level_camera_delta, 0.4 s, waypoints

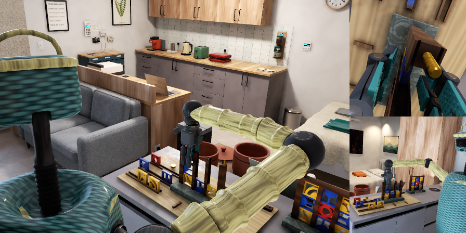R 89 647 1160, 0 100 0, 68 1 74, 40. Base. Camera 821, 1 36 93, 100 -4 0

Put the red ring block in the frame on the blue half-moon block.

R492404510500500500500 B500500500
